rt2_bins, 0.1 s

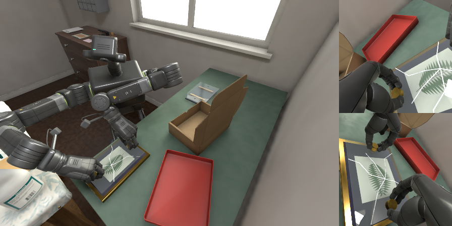R 572 -200 34, 0 0 -100, 27 96 0, 17, tips 15 32 124, 24 65 126, 6 63 125, -10 42 57, -22 41 51. L 488 -46 32, 0 0 -100, -82 -57 0, 16, tips 15 -32 124, 24 -60 125, 7 -65 125, -10 -42 56, -22 -42 51. Base. Camera 936 -31 605, -68 28 -68, 39 92 -1

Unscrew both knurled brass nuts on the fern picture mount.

0 128 128 128 129 130 146 248 128 129 127 128 127 127 128 127 127 128 128 128 128 128 128 128 127 128 128 129 147 252 128 128 128 128 128 128 128 128 128 128 128 128 128 128 128 128 128 128
